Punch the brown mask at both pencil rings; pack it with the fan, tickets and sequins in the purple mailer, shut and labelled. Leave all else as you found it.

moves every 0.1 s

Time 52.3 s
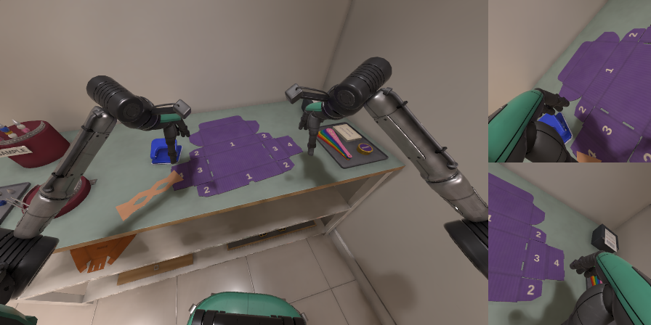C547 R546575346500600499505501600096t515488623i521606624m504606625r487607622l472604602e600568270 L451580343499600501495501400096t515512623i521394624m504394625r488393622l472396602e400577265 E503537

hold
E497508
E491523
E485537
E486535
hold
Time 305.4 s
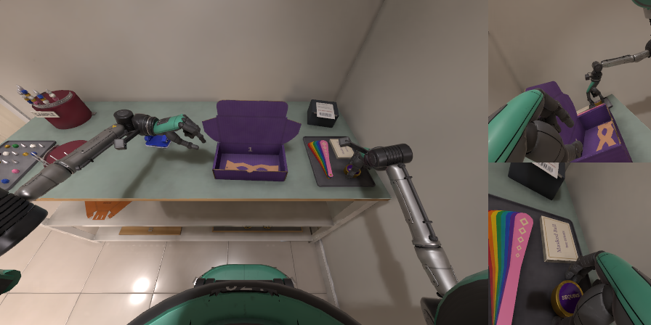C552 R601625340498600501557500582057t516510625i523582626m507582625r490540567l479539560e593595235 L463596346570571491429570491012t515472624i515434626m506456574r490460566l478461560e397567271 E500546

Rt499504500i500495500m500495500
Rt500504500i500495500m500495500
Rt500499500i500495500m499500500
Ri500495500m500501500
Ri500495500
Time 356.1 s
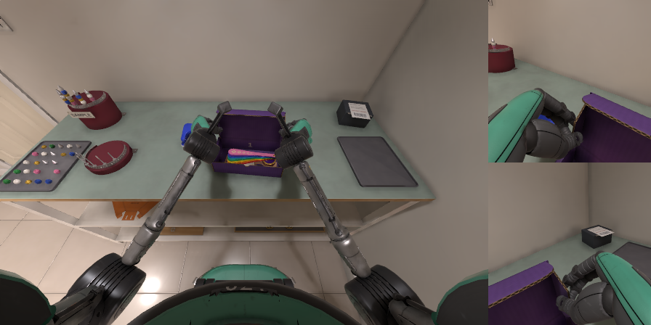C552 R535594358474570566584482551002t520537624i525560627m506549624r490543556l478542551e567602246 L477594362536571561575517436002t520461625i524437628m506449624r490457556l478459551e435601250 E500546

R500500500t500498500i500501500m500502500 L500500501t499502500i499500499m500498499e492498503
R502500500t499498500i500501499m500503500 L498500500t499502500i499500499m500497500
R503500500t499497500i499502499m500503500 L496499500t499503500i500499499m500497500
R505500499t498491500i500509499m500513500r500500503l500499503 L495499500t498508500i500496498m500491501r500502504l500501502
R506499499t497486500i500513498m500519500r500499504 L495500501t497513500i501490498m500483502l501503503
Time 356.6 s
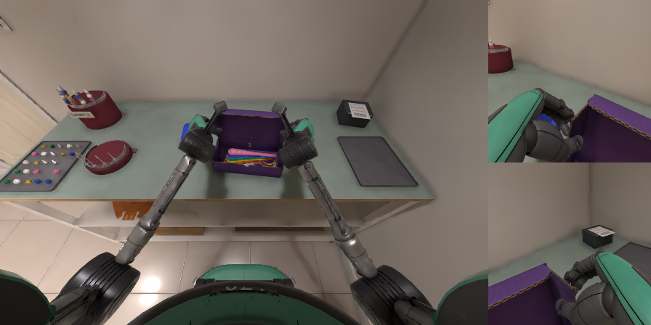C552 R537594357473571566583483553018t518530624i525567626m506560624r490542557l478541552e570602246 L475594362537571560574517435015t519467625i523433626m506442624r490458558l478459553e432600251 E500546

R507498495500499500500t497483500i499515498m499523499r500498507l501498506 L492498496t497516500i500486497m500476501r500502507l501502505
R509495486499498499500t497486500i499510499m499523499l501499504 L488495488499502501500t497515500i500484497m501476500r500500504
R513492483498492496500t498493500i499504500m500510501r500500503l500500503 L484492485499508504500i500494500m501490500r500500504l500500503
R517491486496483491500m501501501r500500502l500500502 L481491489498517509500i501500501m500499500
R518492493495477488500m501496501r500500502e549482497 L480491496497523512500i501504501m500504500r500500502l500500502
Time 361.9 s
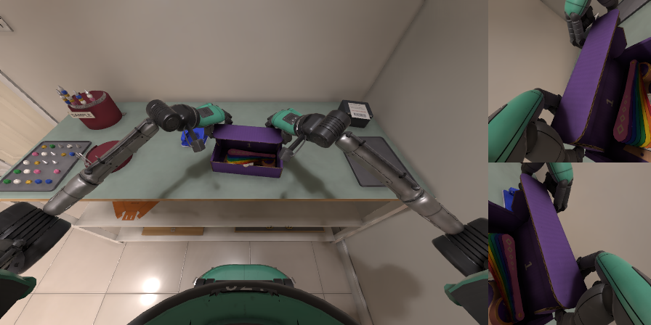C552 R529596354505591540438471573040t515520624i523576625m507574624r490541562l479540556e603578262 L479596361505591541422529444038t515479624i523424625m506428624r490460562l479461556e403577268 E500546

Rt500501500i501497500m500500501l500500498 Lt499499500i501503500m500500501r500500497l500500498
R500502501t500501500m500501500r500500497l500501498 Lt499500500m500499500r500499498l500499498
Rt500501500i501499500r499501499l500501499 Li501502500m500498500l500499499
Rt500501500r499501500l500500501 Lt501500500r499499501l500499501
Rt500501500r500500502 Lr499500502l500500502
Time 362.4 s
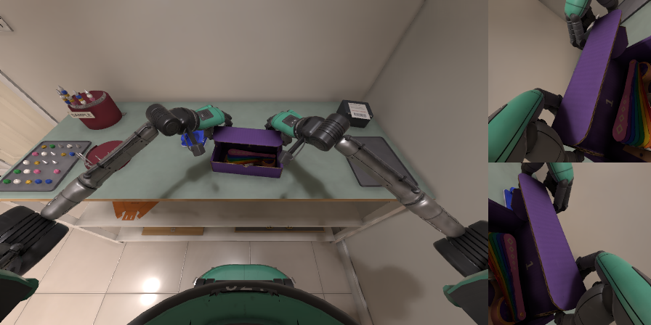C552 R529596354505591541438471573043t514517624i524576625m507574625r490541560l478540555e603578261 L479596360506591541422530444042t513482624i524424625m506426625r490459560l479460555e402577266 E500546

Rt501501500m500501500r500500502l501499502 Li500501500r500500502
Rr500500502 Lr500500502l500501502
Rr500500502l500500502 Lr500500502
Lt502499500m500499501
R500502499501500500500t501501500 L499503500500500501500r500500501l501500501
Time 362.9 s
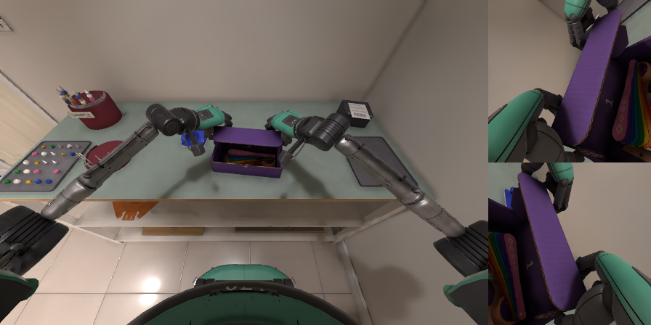C552 R529596354505591541438471573044t513517624i524576625m507575625r490541563l478540557e603578261 L479597360505591541422530445043t513483624i523424625m506425625r490460563l478461557e402577266 E500546

R499506495505500499500r500500501 L498506496504500500500m500499500r500500501
R498510491509500499500l501500501 L498510492509500499500
R497513490511500499500t502502500 L497513490511500499500
R497514491511500499500 L498514491511500499500
R498515492512500498500i500500501r500499501 L498515493511500499500l500500501
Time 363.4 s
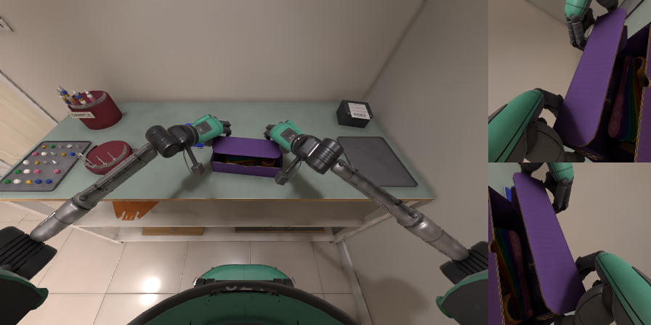C552 R529601351507583555437460567045t513515624i524576625m507575625r490541564l479540558e604582253 L478601357507583556423540451044t513483624i523424626m506425625r490460564l479461558e399580258 E500546

R498515494511500498500 L499515495510500499500r500500501
R498510496507500499500i500499500m500501501 L499510498506500499500
hold
hold
L500502501
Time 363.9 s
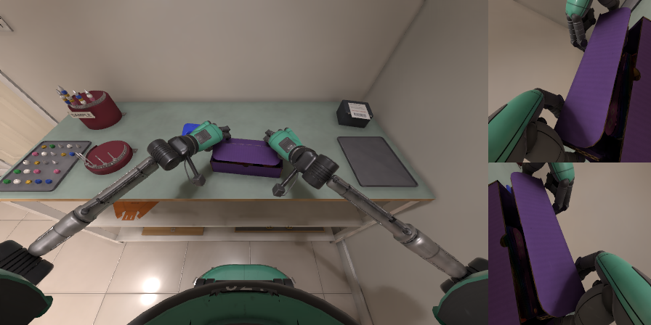C552 R528604350508578562437456563046t513515624i523577625m507576626r490540565l479540558e603586247 L478604356508578562423544454044t514484624i523424626m506425625r490460565l479461559e399583253 E500546

R500498500t502502500i500499500
R504487499t500501500i500499500
R506476499t500499500i500501500m500501500
R504469498499501501500t500499500i500502500m500502500
R499469498498503502500t500498500i500503500m500503500
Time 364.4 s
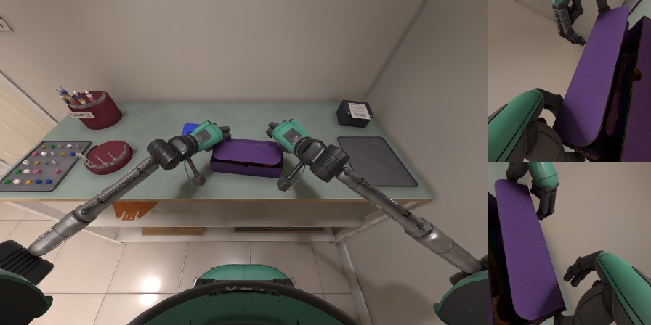C552 R530594349507579561438456564048t513514624i523578625m507578626r490540565l479540558e606582249 L478604356508578562423545454044t513483624i523423626m506425625r490460565l479461559e399583253 E500546

R493476498493507506500t501494500i500507500m500507500
R489484498489512510500t501489500i500512500m500512500r500500501l500500501
R487492499488515512500t501490500i500511500m500511500
R486498499487515512500t502492500i500507500l500499501
R485500499487515513500t504496500
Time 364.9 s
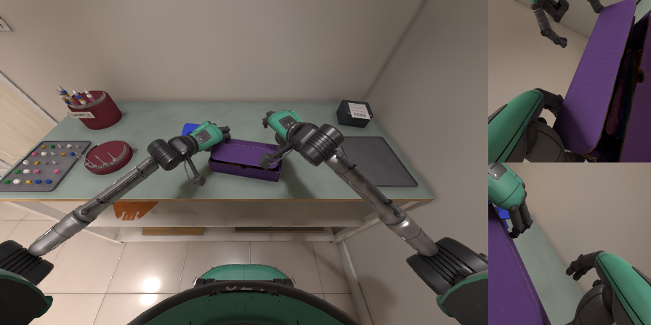C552 R525589347504589545459460582076t510500624i524590625m507590626r490540566l479539559e595588256 L478604356508578562423544454044t513483624i523424625m506425625r490460565l479461559e399583252 E500546

R484501499487516513500t506500501e469512515
R484501500487516513500t509503501
R483501500487515513500t515507502 Lt504497500
R482500499487516514500t522510503
R481503499487516515500t526511504
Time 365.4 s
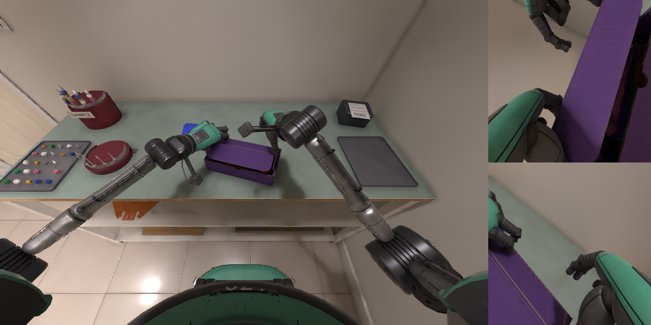C552 R517590345492598520493480598080t491496619i524591626m507591626r490540566l479539559e580593263 L476604356508578562422544455049t508488623i523425625m506425625r490460565l479461559e397581253 E500546

R480508500488517515500t535512504
R480515500490516513500t543513505
R482524500494511509500t549514505
R485527500498507506500t552515505
R488521501t553517506 Lt512491502i500497500m500497500r500500501l500500501
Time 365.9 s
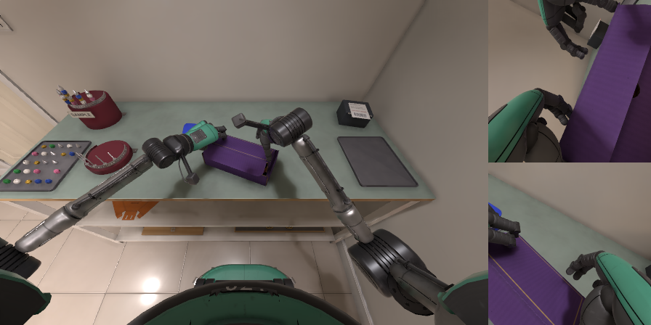C552 R513599344483598507508494599075t487501619i524591626m507591626r490540566l479539559e572596262 L475605357509578562422544456055t499495622i523425625m506425625r490460565l479461559e396579253 E500546

Rt552517504 Lt516488502
Rt548517502 Lt522483503
Rt547519502 Lt525479503
Lt528476502
Rt547519501 Lt531472501
Lt533470500
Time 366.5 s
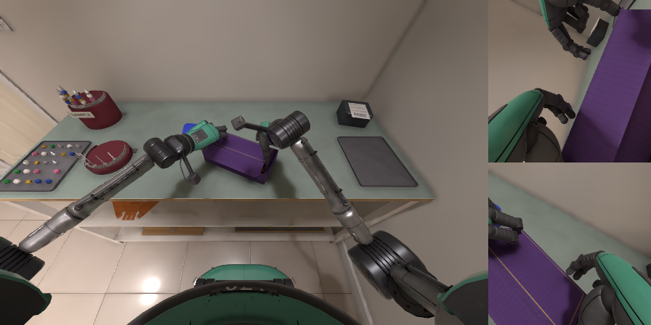C552 R513600344483598507509494599073t490503620i524591626m507591626r490540566l479539559e571596261 L474605357508578562422543455061t498498622i523422626m506422625r490459566l478461560e397580253 E500546

Rt547520501 Lt534467499
Rt547520501 Lt534465497
Lt534463496
Rt547520501 Lt533462495
R491501501 Lt532462494
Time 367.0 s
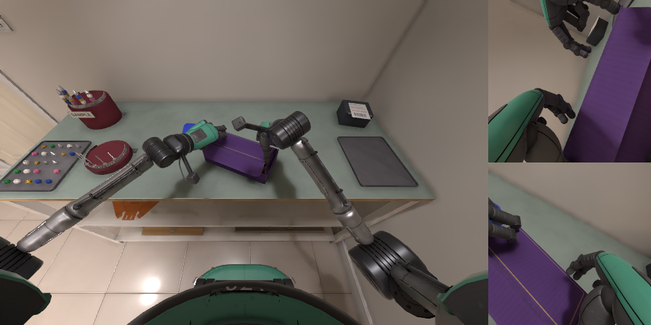C552 R514600344484598507509494599072t489504619i524591626m507591626r490540566l479539559e572596261 L474605358507578562421543456057t505494623i523422626m506422625r490459566l478461560e396580253 E500546

R493501500t548520502 Lt532463494
R494501500t548520502
R494500500t548520502
R493500500t548521502 Lt529468493
hold
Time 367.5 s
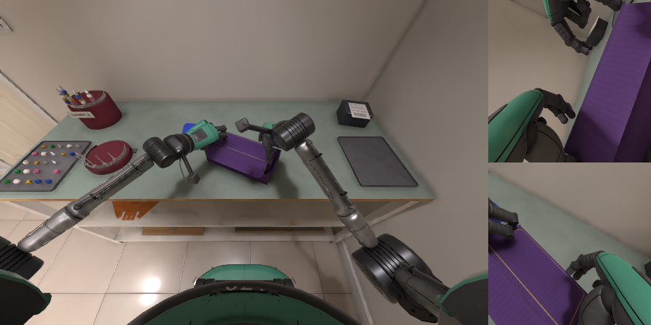C552 R516600343483598507509494599071t490505620i524591626m507591626r490540566l479539559e573596260 L474605358507578562421542455051t511488624i523422626m506422625r490459566l478461560e396580253 E500546

Rt548521502
hold
Rt548522502
R494500500
R498500498
R501500498t548523502
R501500498
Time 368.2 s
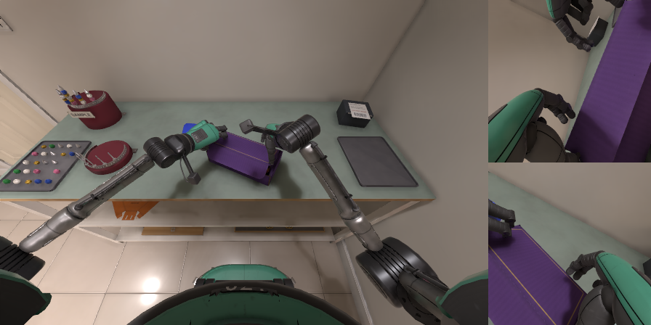C552 R518600342483598508509494599072t494504621i524591626m507591626r490540566l479539559e575597258 L474605357507578562421543455048t515485624i523422626m506422625r490459566l478461560e397580253 E500546

R498500499t543523501
hold
Rt541521500
Lt521475493
R493501501t541520500
R496501500
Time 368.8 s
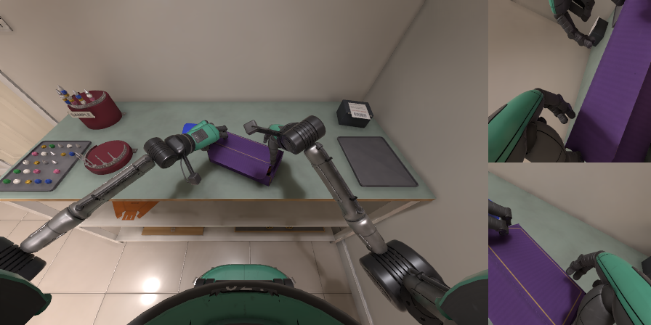C552 R520600341483598508509494599071t498505622i524591626m507591626r490540566l479539559e577597257 L475605357507578562421543455046t516483624i523422626m506422625r490459566l478461560e397581253 E500546

R500501499 Lt521476494
R502500498t540519500 Lt520476494
R502500497 Lt519477494
R499500499t537518499 Lt518479494
Rt534517499 Lt518480495
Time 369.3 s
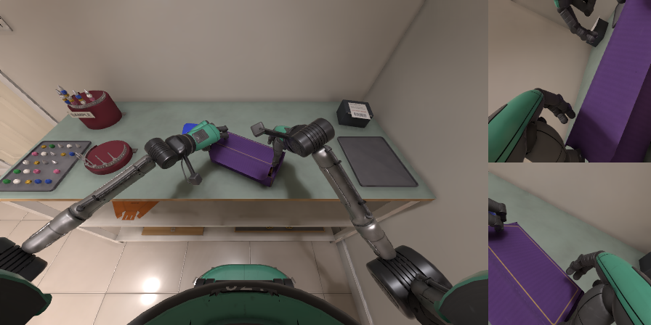C552 R524600339482598508510494599069t507507624i524591626m507591626r490540566l479539559e579597254 L475605357507578562422543455044t518480624i523422626m506422625r490459566l478461560e397581253 E500546

Rt532516499 Lt517481495
Rt532515499 Lt517482495
R494501501 Lt516483496
R499501499t532514499 Lt516484496
R504501497 Lt515484496
R507500496t531513499 Lt515485496
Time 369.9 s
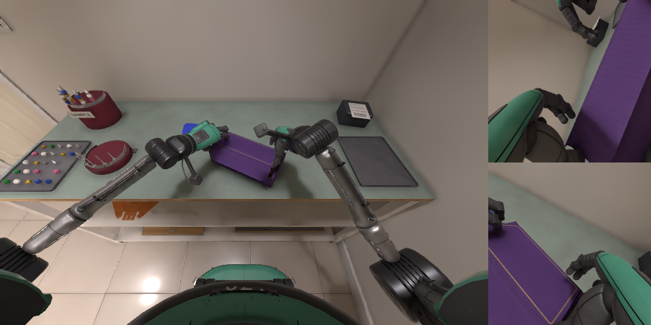C552 R526600338482598508510494599070t512506625i524591626m507591626r490540566l479539559e581597253 L476605357507578562422543455044t518481624i523422626m506422625r490459566l478461560e398581253 E500546

R508500496t528512498 Lt514486497
R504500497t525511498 Lt513487497
Rt522509498 Lt511489498
R497500501t519507498 Lt510490498
Rt518506498 Lt509492498
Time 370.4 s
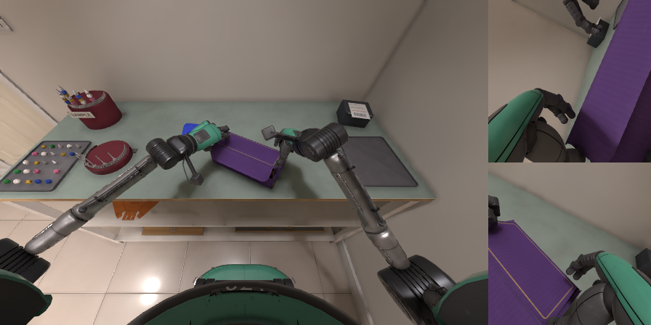C552 R529600337481598509511493599069t519507625i524591626m507591626r490540566l479539559e583597250 L476604356507578562422543455043t520479624i523422626m506422625r490459566l478461560e398582253 E500546

Rt517505498 Lt509492499
Rt516506499 Lt508493499
Rt514506499 Lt507494499
Rt513506499 Lt507495499
R498500502t512506499 L504500497500498499500t506495499
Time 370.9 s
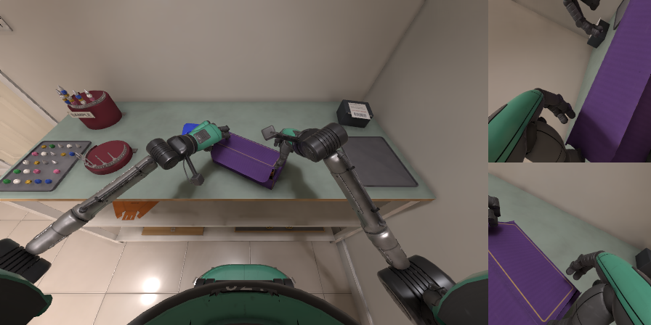C552 R529600337481598509511493599072t520504625i524591626m507591626r490540566l479539559e583597250 L477604356508578562422544455044t519481624i523422626m506422625r490459566l478461560e398582253 E500546

R500500504500499501500t511506500 L503500494500497499500t506496499
R503500506500497501500 L502500490500495499500t506496499
R505500507501496501500t510506500 L502499489500494499500t506497500
R505500507501496501500t509505500 L502499489500493499500t505497500
R505500508501496500500t507505500 L502499489500493500500t505498500
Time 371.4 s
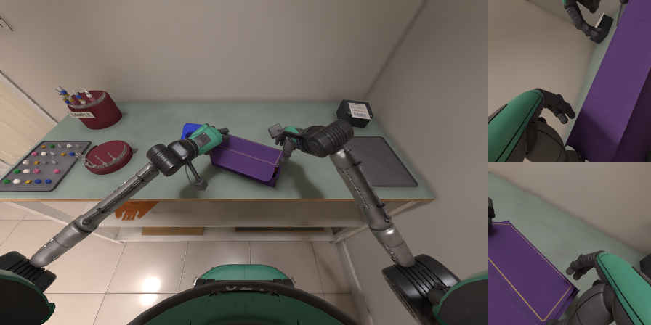C552 R531600339480598507504493600072t521504625i524591626m507591626r490540566l479539559e585596251 L477604353503578562426544449045t518482624i523422626m506422625r490459566l478461560e401587248 E500546

R504500509501495500500t506504500 L502500489500494500500t504498500
R504500509500495500500t505503500 L503500489500494499500
R504500509500495501500t503503500 L503500489500494499500t503499500
R503500509500495501500t503502500 L503499490500493500500
R503500508501495500500t502502500 L503500490500493500500t502499500
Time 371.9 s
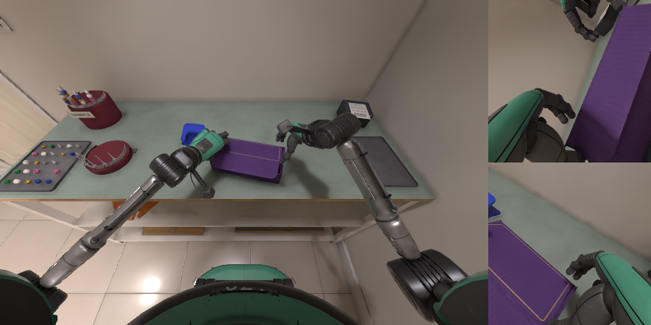C552 R533600344479598505494494600071t520505625i524591626m507591626r490540566l479539559e587594253 L477604347497578562432544442046t517483624i523422626m506422625r490459566l478461560e406592241 E500546

R503500509501496500500t501501500 L503499490500494500500t502500500
R503501509500495500500t501501500 L503500490500494500500t501500500
R502501509500495500500t500501500 L503500490500494500500
R502500509501496500500t499500500 L503499491500494500500t501500500
hold
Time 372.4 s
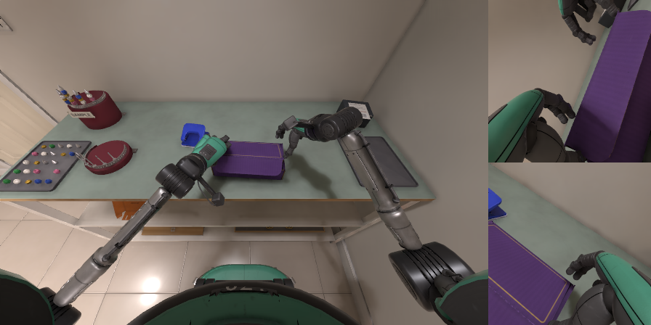C552 R534600348478598504485493599073t518504624i524591626m507591626r490540566l479539559e588592256 L479604342491578562438544435047t517483624i523422626m506422625r490459566l478461560e413597235 E500546

R501501502500499500500t499500500 Lt500501500
Rt498501500 L500500500
Rt498500500 Lt499501500
Rt498500500 Lt499501500
Rt498500500 Lt498500500
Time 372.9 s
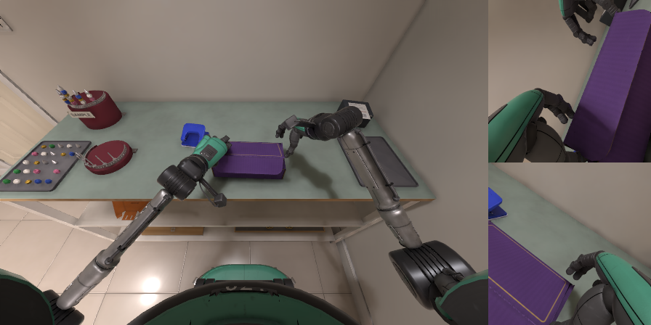C552 R534600349478598503484493598073t516503624i524591626m507591626r490540566l479539559e588592256 L479604342490578562439544434048t516484624i523422626m506422625r490459566l478461560e414597234 E500546

hold
R499500499 Lt499500500
Rt500499500
hold
R500500500t501499500
Rt501499500
R499500500
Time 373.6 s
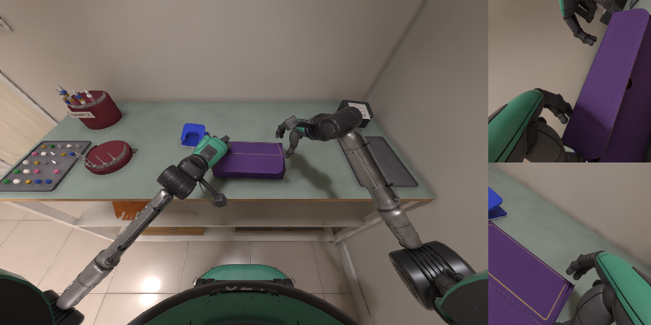C552 R534600348478598503484493598073t514503624i524591626m507591626r490540566l479539559e588592256 L479604342490578562439544434048t515484624i523422626m506422625r490459566l478461560e414597234 E500546

R498499501t501499500 L502499500i501500500
R498498501 L502497500
R499495502 L501494501
R500493503t503500501 L500492502
R500493504 L500491502i499500500
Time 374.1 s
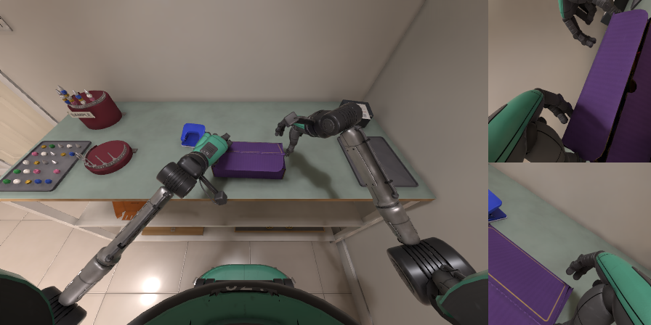C552 R534598349478598503484493598074t513502624i524591626m507591626r490540566l479539559e588592258 L479602342490578562439544434048t514485624i524422626m506422625r490459566l478461560e414597236 E500546

R500493504 L500491502t501500500
R500493504t503500500 L500491502
R501495503t503501500 L499494502
R503498501t503501500 L497497501t502499500
R506499500 L494500500
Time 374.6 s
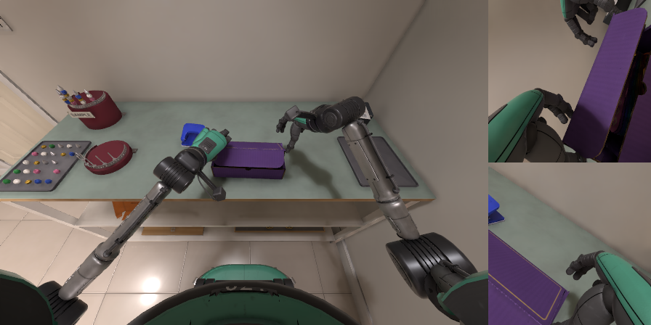C552 R534596351478598503484493598074t516502625i524591626m507591626r490540566l479539559e588591260 L479599343490578562439544434049t515485624i523421626m506422625r490459566l478461560e413597238 E500546

R508499500 L494501500
R508492500t499500500 L496502500t499500500
R505480500 Lt499500500
R497475497500502500500
R486479493500504500500 L499500499i501502500
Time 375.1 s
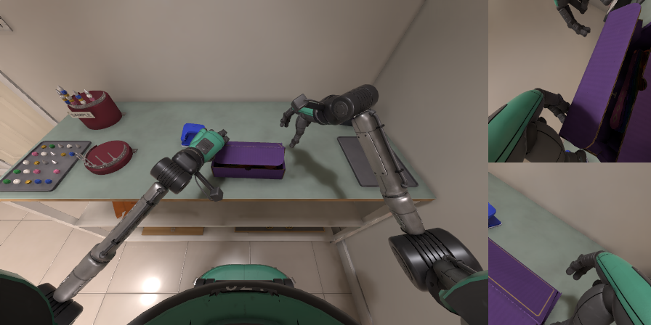C552 R536588350478597504486493599074t516502625i524591625m507591626r490540566l479539559e589589262 L477599343490578562439544434048t515484624i523420626m506422625r490459566l478461560e412596237 E500546

R477488490500505500500
R473495488500506500500
R472499486500507500500
R472500486500507500500 Li500503499
R472500486500507500500e486503504
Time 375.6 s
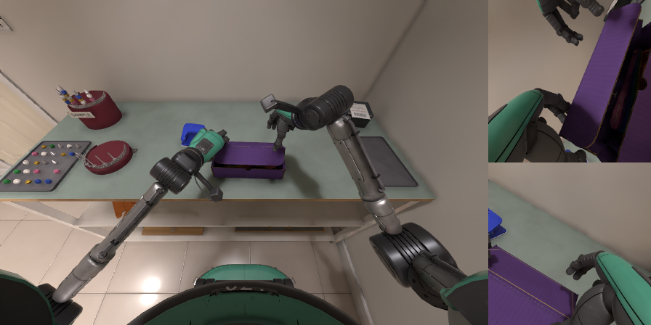C552 R522587344479598506498493600074t516502625i524591626m507591626r490540566l479539559e581591265 L477599343490578562439544434048t515485624i524421625m506422625r490459566l478461560e412596237 E500546

R471500487500507500500
R476506489500505500500 Li500503500
R482515491500503501500
R490516495500502501500 L500500500i499503500
R496508498500501500500
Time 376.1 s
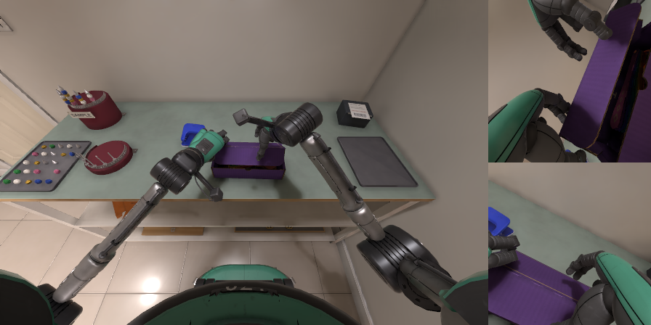C552 R512592339479597508505493600074t516502625i524591626m507591626r490540566l479539559e576594263 L477599343490578562439544434048t515485624i524422625m506422625r490459566l478461560e412596237 E500546

hold
Li500502500
hold
R501504500 L500501499
R501509501 L500502498
R501513501500499500500 L500503498
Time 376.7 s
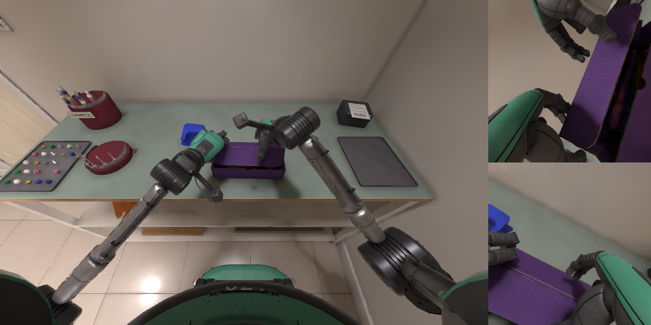C552 R513594339480598508505493600074t516502625i524591626m507591626r490540566l479539559e576594262 L477600343490578562439544434048t515485624i524422625m506422625r490459566l478461560e412596236 E500546

R500515501 L500503498
R500515501500499500500 L499503498i500502501
R500514501
R500510501
R501505501t499501500
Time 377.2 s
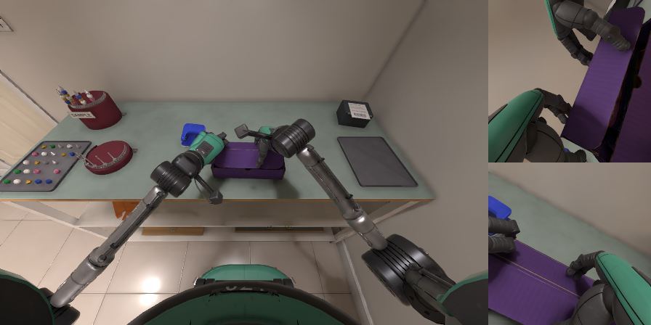C552 R513601340480598508504493600074t516502625i524591626m507591626r490540566l479539559e578595259 L477601342490578562439544434048t515485624i524422626m506422625r490459566l478461560e412596235 E500546

hold
R500500500t499501499 Li500502499
Rt499498499
R500500500501499500500t499498500i500494500m500494500 Li500501499
R500500502503499500500i500489500m500488500
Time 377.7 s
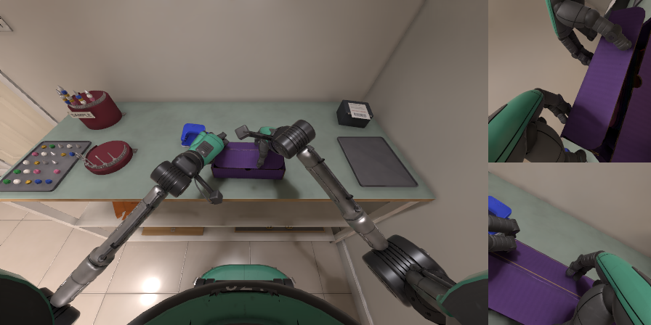C552 R513601340479597508503492600073t515500624i524588626m507588626r490540566l479539559e578595259 L477601342490578562439544434048t515485624i524422625m506422625r490459566l478461560e412596235 E500546

R500500502504500500500i500489500m500488500
R499501502504500500500t500503500i500501500m500501500
R499502502504500500500t500510501i500502500m499502499r500500499l500500499
R500502502504500500500r500501498
R500501503504500500500t501510500i500497500m500497499l500501498
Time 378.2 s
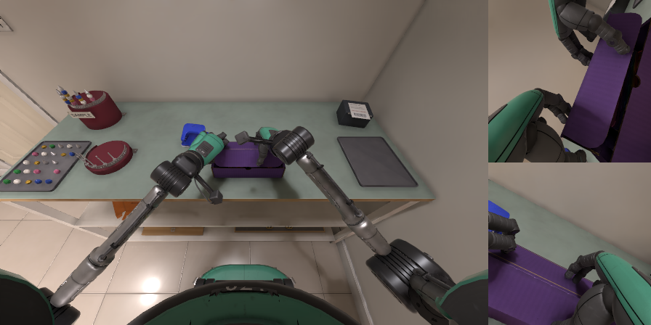C552 R513602342480597516503485599063t514505625i524583626m506584625r490540564l478539558e579596257 L477601342490578562439544434048t515485624i523422625m506422625r490459566l478461560e412596235 E500546

R499500503504500500500
R499501503504501500500t501506500m500497500r500500499 Li501500500
R499501502504500500500t501507500i500497500m500496500
R500502502504500500500i500496500m500496500
R500502502504500500500t501506500m500496500
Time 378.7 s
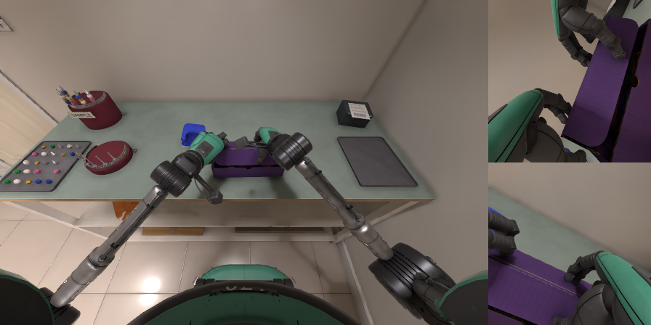C552 R513602343480595523504478597054t515510625i524578626m506579625r490541563l478540557e580596255 L477601342490578562439544434048t515485624i524422625m506422625r490459566l478461560e412596236 E500546

Rt501507500i500497500m500496500
R499501502501500500500t501507499i500497499m500495500
Rt501507499
Ri500498500
R500501500t500506500
